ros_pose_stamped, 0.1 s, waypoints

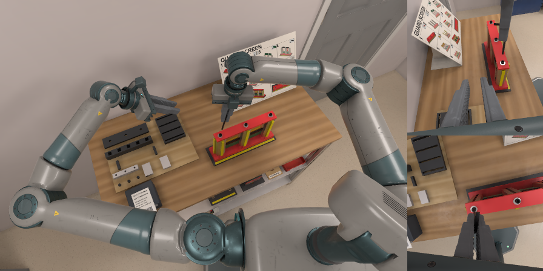R 503 173 311, -2 11 -99, 4 -99 -11, 5. L 523 361 353, 29 -65 -71, -91 -41 0, 22. Base. Camera 24 229 1084, 46 3 -89, 1 -100 -3
right_pose: {position: {x: 0.5028, y: 0.1734, z: 0.3107}, orientation: {x: -0.998, y: -0.023, z: 0.009, w: 0.057}}
right_gripper: {position: 0.0054}
left_pose: {position: {x: 0.5230, y: 0.3606, z: 0.3526}, orientation: {x: 0.776, y: -0.501, z: 0.322, w: 0.208}}
left_gripper: {position: 0.0217}
base: {forward: 0.0000, left: 0.0000, turn_left: 0.000}

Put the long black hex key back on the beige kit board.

right_pose: {position: {x: 0.5200, y: 0.1601, z: 0.3061}, orientation: {x: -0.988, y: -0.064, z: 0.028, w: 0.139}}
right_gripper: {position: 0.0001}
left_pose: {position: {x: 0.5241, y: 0.3558, z: 0.3519}, orientation: {x: 0.776, y: -0.502, z: 0.321, w: 0.207}}
base: {forward: 0.0001, left: -0.0007, turn_left: -0.001}
